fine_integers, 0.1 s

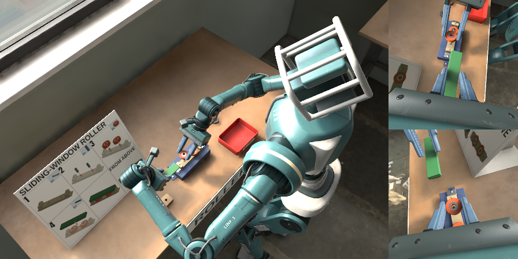R 389 193 91, 12 64 -76, 98 -18 0, 34. L 385 322 130, -8 -58 -81, -99 15 -1, 27. Base. Camera -43 771 1311, 31 -47 -83, -84 -54 -1
38893,19293,9063,-19917,-16561,-7446,3424,38467,32242,12979,17015,-19894,5579,2658,0,0,0

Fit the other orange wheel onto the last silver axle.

38558,19596,7550,-19630,-16840,-7337,21,38470,32218,13023,17014,-19891,5586,81,-9,-15,-1
